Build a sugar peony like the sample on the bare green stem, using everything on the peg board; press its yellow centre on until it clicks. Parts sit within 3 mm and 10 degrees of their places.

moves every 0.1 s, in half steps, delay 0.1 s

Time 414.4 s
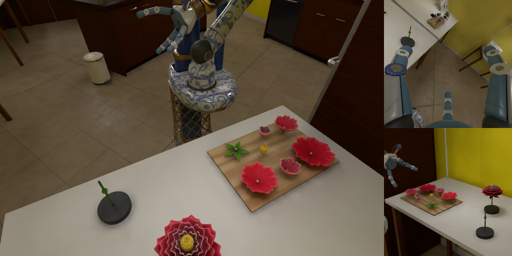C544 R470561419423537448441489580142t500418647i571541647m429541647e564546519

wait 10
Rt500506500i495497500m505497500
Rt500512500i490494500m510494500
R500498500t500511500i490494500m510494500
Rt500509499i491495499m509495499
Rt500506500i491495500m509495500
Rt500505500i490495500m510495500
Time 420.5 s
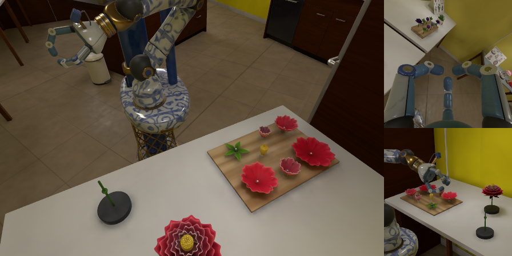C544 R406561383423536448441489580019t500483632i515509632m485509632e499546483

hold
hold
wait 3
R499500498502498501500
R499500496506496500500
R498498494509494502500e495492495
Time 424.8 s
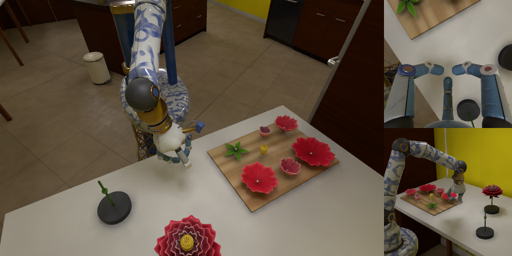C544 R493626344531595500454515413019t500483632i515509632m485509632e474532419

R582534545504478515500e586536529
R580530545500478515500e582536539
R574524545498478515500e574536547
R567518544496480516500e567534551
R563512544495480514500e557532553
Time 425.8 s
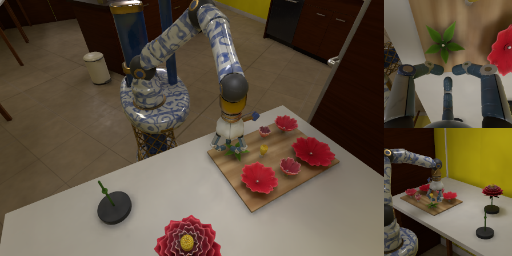C544 R530638367504600504486504401019t500483632i515509632m485509632e509550441

R527500526495490505500e517516533
R520500520497494503500e511512526
R514500515499496502500e508510516
R508500508
R503500503500498500500
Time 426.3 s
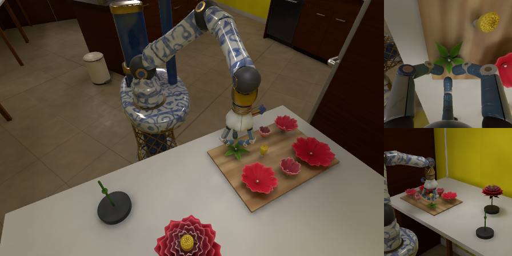C544 R536638373500600500493500400019t500483632i515509632m485509632e513554449

hold
hold
R504514499
R506528498500498500500
R506536498
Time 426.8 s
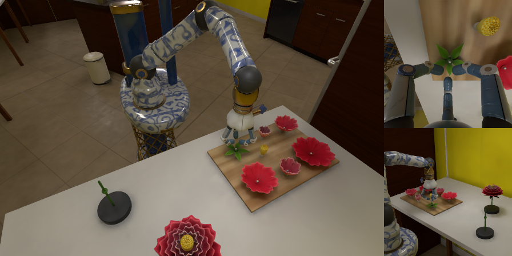C544 R537639373500600500494500400019t500483632i515509632m485509632e513554449

R504536499
R502532499
R502524499
R501516502
R500510500
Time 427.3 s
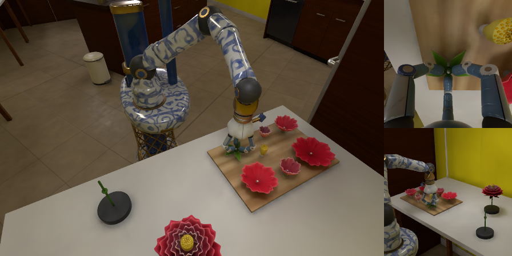C544 R538648373500600501495501400019t500483632i515509632m485509632e516558447

hold
hold
Rt500503500i498499500m502499500
Rt500505500i496498500m504498500
hold
Rt500504500i496498500m499500500
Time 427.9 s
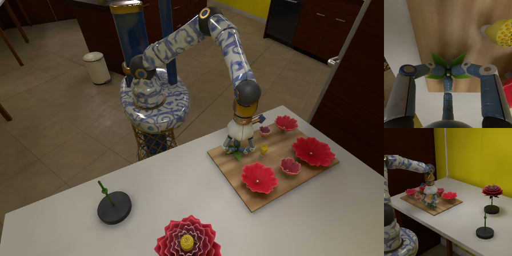C544 R538649373500600500495500400015t500485632i514508632m486508632e516558447

Rt500504500i496498500
Rt500499500i499500500m501500500
Rt500501498i497497497m505498498
Rt500502497i496496496m506497497
Rt500503498
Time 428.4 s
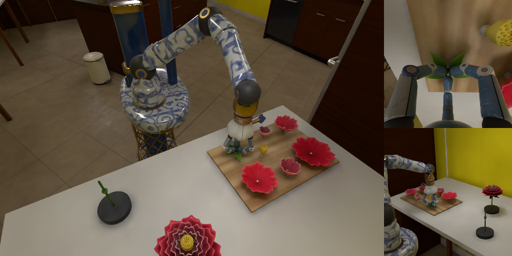C544 R538649373500600500495500400011t500488632i511507632m487508632e516558447

R501498502
R501494502t500504498m506496497e502502506
R500486500i495497496m506496496e500498506
R500478500e495492505
R500470500t500504497e491488506
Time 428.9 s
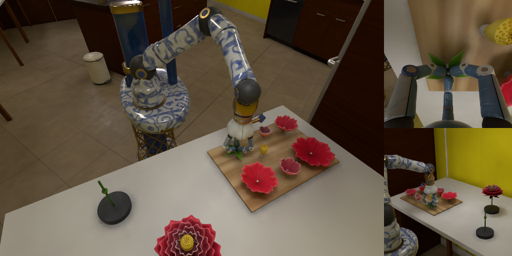C544 R538648373500600500495500400011t500488632i511506632m487508633e516558448

R500464500e491486506
R500464500
R500472500500500500500
R500484500
hold
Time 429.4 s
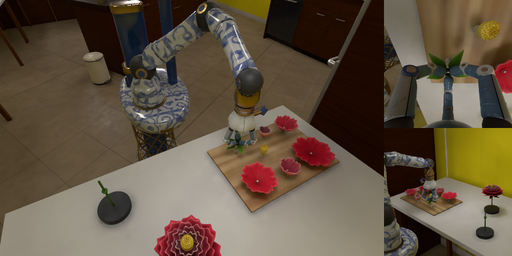C544 R538639373500600500495500400011t500487632i511506632m487508633e514555449

hold
Rm506495495
R498496499
R495484497
R488470495498500499500
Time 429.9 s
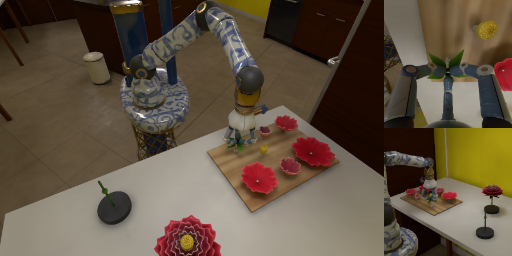C544 R538638373500600500495500400011t500487632i511506632m487508632e514554449

R470458487493500498500
R451452478489502497500
R432450468481502492500e465460524
R420452463472502489500t500505497i494497496m506494495e457456532
R418458463468502488500
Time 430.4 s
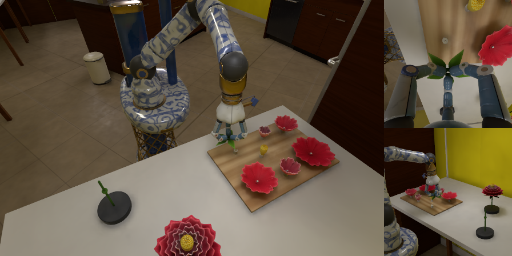C544 R526626367505599489494489401011t500487632i511506632m487507632e507546451

R421466465466504488500m507493495
R418468461465504486500t500506496i493496495m508493494
R415470460466502488500e437456519
R410472457470502489500t500507495e437458504
R410472455477504491500
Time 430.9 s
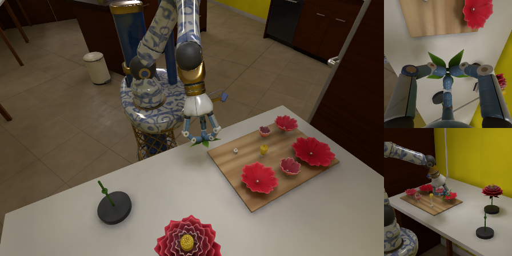C544 R505617356516590459488461409011t500487633i511506632m487506632e491533458

R407472452488506495500
R404474450500506500500
R408474449512504505500
R408474449521504509500
R410476449528506511500e518522409
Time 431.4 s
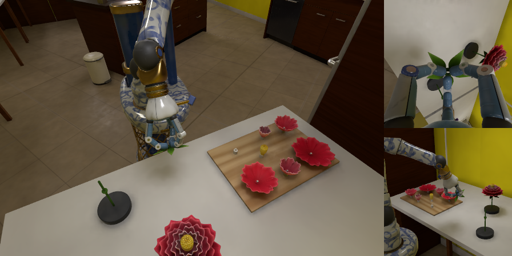C544 R480609343516589457484459410011t500487633i511506632m487506632e478526449

R413480450533506514500e526534392
R415484450535504514500t500506496i494496496m507495495e519544381
R413486450535504514500t500505496i495497497e503550377
R408490449532506512500i496497497m506496495e486556375
R408496449528506511500t500506496i495496496m507495495e472556383
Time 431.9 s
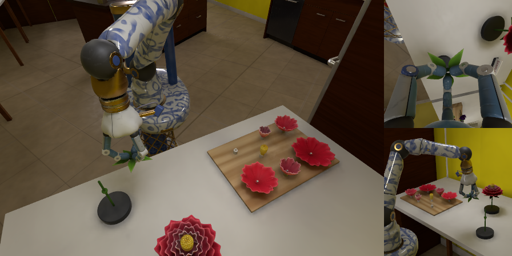C544 R456605331504599486484487402011t500487632i511506632m487506632e482535420

R416506454519504508500i494496496e463548404
R431516464509502504500t500507496i492495495m508494494e464536433
R452520475
R471524485t500506496i494496495m507495495
R488522493t500505496i495497496m506496496
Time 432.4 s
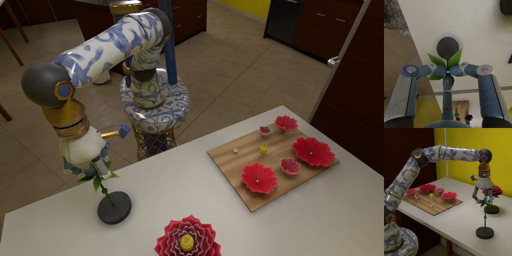C544 R438609322499600499482499402011t500487633i512506633m487506632e473547398

R494518500
R498514501
R500508500
R500504500
R500502500
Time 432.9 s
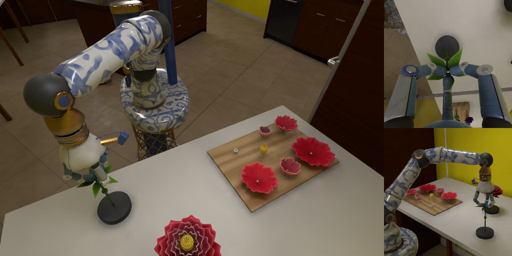C544 R437613321499600498482498402011t500487632i512506633m487506632e473548396

hold
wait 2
R498502501499500498500
R494504502496500491500
R494508502495500489500
R496508501
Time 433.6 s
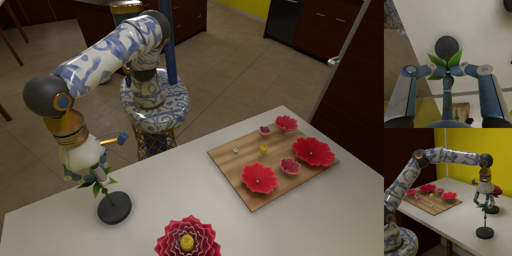C544 R436614321502600497482497402011t500487632i512506633m487506632e472547396

R498510501
R500510500
R500510500i495496496m506497497
R500510500
R500512500
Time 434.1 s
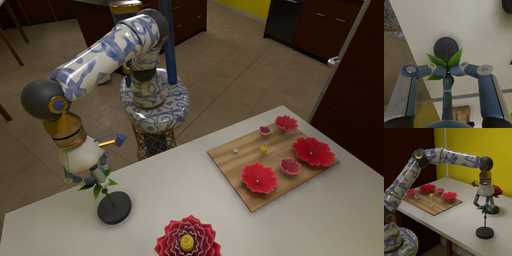C544 R436616321504600496482497402011t500487632i512506633m487506632e472547396

R500510500
R502508499
hold
hold
Ri494495495m507497495
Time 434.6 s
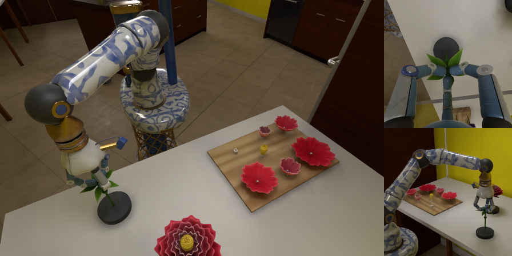C544 R436618321504600496482497402011t500487632i512506633m487506633e472547396

Rt500506496i493495494m508496494
R500508500i492494494m509496494
R500520500
R500532500i493495494m507497495
R500536500t500505497i494496495m505497496e510514491
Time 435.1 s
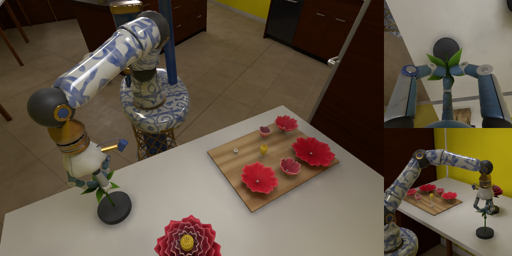C544 R436621321504600496482497402011t500487632i512505633m487506633e472548396

R500530500
R502522499
R502512499t500502499i497498498m503499499
R500506500t500501500i500500501m501500500
Rt500499500i501500500m499501500
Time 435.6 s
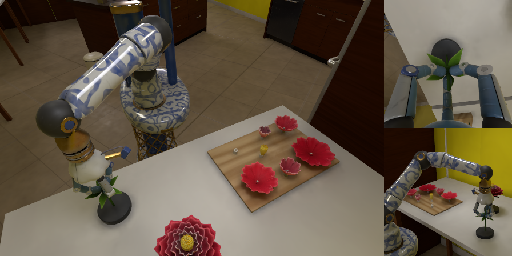C544 R436627321504600496482497402011t500487632i512506633m487506633e474550394

Rt500498500i502501500
Rt500497500i503502500m498501500
Rt500496500i503502500m498502500
Ri502502500
Rm500501500
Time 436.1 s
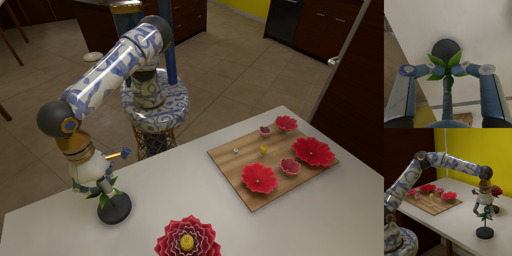C544 R436628321504600496482497402017t500484632i514507633m485508633e474550394

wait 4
R500494500
R500486500
R500472500
R500458500
R500450500
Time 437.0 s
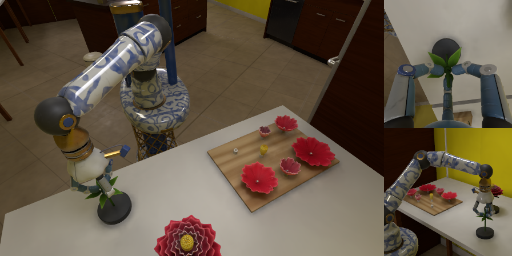C544 R436625321504600496482497402019t500483632i515508633m485508633e473549395

R500446500
R500454500
R500468500
R500484500
hold
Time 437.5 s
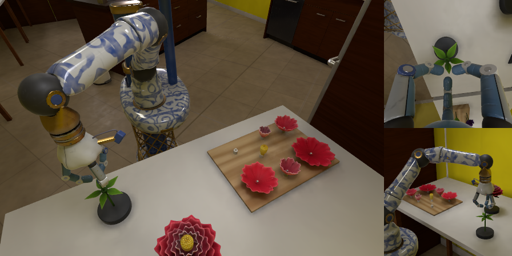C544 R436613321504600496482497402019t500483632i515508633m485508633e471546397

hold
hold
Rt500497503i502502502m498502503
Rt500484511i514509511m486508511
Rt500464516i534520516m466520516
Rt500449512i548528512m452528512
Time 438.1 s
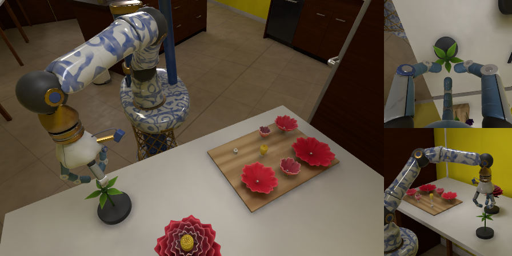C544 R436612321504600496482497402037t500473640i523513640m477513640e471546397

Rt500457504i542524503m458524503
Rt500471498
Rt500486497
hold
hold
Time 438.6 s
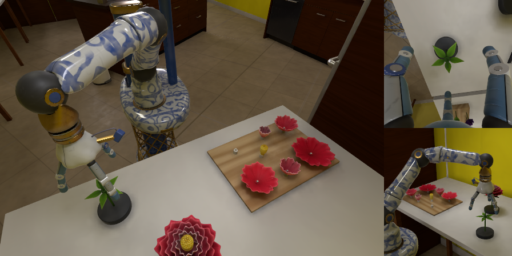C544 R436612321504600496482497402142t500419647i570541647m430540647e471546397

R505488503499500498500t500510500i496498500m504498500
R514476507499500496500t500513500i491495499m509495499e505492511
R534472518497498495500t500512499i491495499m509495499e516482529
R555478527494498491500t500507499i492495499m509495499e523470548
R573488535491498488500t500505500i491494500m510494500e525462564
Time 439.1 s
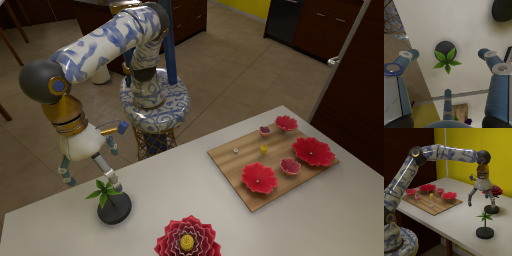C544 R441608324507600494483495402124t500432646i561535647m439535647e472544400

R585494540488496487500t500505500i490494500m510494500e524458576
R592502544485496483500t500505500i490494500m511494500e516456585
R590504545483498482500t500506500i490495500m510494500e504456586
R588508543483498482500t500507500i490494500m510494500e494458586
R590510543480498480500t500508500i490494500m510494500e480462584
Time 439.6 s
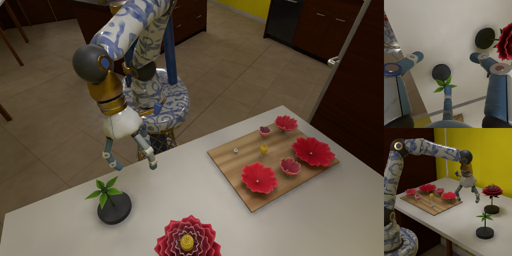C544 R464607334521596480483484403095t500440646i547527647m454526647e477533420

R589514541480496478500t500508500i490494500m510494500e469464578
R590516543480496478500t500508500i490494500m510494500e456468569
R590516543480496480500t500508500i489494500m510494500e447472559
R590516543480494480500t500511500i489494500m511494500e442476546
R590516543483492482500t500512500i489494500m511494500e442482530
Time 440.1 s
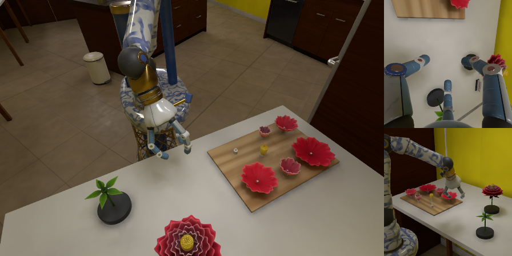C544 R489610344538585464482469407064t500453646i532518647m469518647e468524440

R589518539485492483500t500512500i489494500m511494500e455488516
R589518539485492483500t500512500i490494500m510494500e475494507
R591516538488492485500t500512500i495497500m505497500
R589518539490490486500t500512500i496497500m504498500
R588520537493490487500t500506500i498499499m502499499
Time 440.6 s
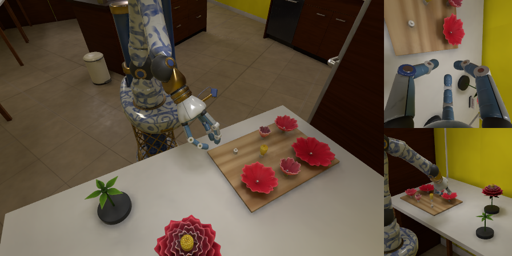C544 R513615355552574457483459410031t500472647i519511647m482510647e460521445

R588520535495490487500t500502499i493496498m506496498
R592518534497488488500t500502500i499500500m501500500
R592520534497488488500i499499500m501500500e568522509
R592522534499488490500t500506498i495497497m505497497e573526512
R593522532499488490500t500501500i501501500m498501500e573528512
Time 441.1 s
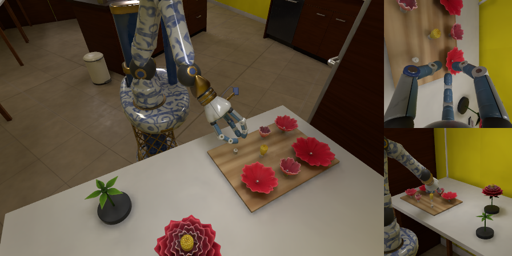C544 R537621364563567460487458410022t500478646i515509646m485509646e472524445

R591524530502490491500t500501500i499500500m500499500e570530509
R591524530502490491500t500503499i496498498m504498498
R592526530499490490500t500508497i490494495m510494495
R592530528499492490500t500500501i504502502m497502502
R589532524497494490500i507504503
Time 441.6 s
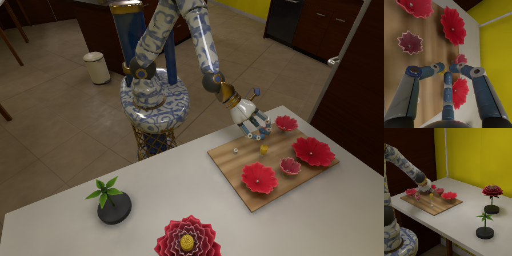C544 R562628373570562466492460409007t500485644i508505643m492505642e490532448

R581532518498494492500m492505504
R569528513498496492500
R550524503
R533520500497498497500
R519514495
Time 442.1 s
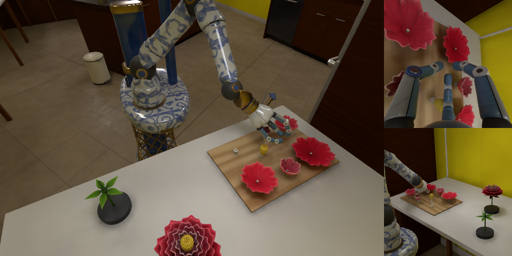C544 R579636377574559468493459409022t500481647i516510646m484510647e504543451

R511510495
R505504497
hold
hold
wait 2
R509510494
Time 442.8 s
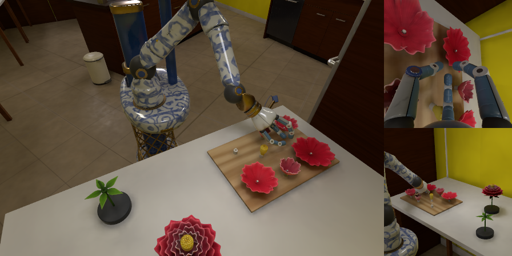C544 R582638376575558468493458409022t500481647i516510646m484510647e507546451

R517520487500502500500
R523524484
R523524486
R524518488
R520512491
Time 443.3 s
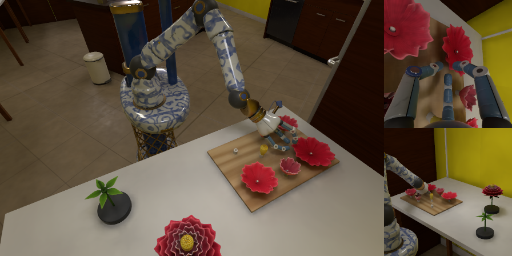C544 R586643373575558467492459409022t500481647i516510646m484510647e511551449

R515508494
R510504497
R504502499
hold
hold
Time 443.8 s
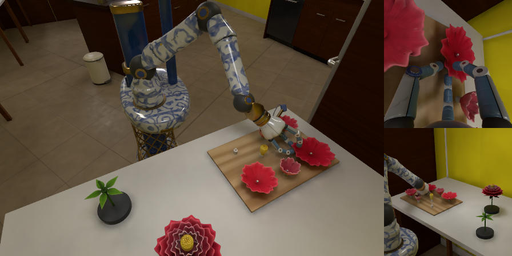C544 R589645371575558467492459409022t500481647i516510646m484510647e514554447

Rt500505500i496498500m505497500
hold
Rt500505500i496498500m505497500
Rt500505500i496497500m505497500
Rt500505500i496497500m505497500
Rt500505500i496497500m505497500
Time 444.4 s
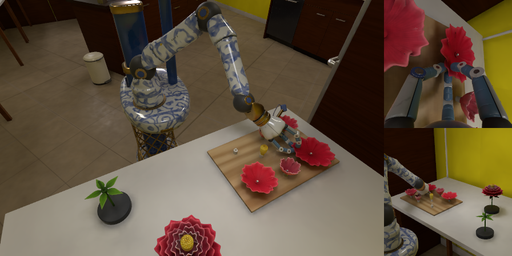C544 R589645371575558467492459409009t500488647i512507647m490506647e514554447

Rt500505500i495498500m506497499
Rt500501499i498499499m502499499
Rt500504497i493496496m506496496
Rt500508495i488493492m511494492
Rt500511494i486492491m514493491
hold
